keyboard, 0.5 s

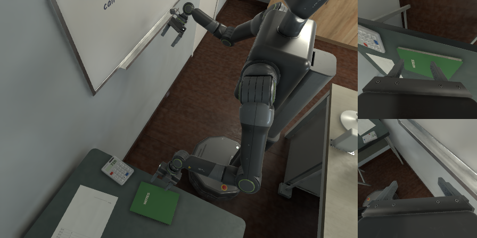R -18 820 1112, -55 74 -37, -54 2 84, 110. L -32 1052 288, -46 84 -30, 85 31 -42, 70. Camera 1113, 5 84 54, 100 -6 0

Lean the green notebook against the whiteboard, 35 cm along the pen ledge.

R> a1 s1 L> a26 r37 s87 k11 q8 l12
